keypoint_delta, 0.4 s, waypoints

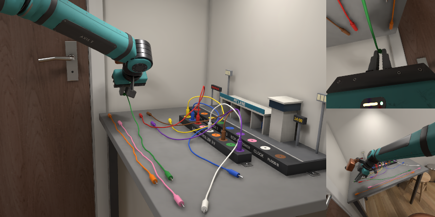R -141 239 1164, -29 65 70, -92 0 -39, 10. Camera 342, 0 25 97, 100 -1 0

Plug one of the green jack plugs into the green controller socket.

R554400472481553423505552419
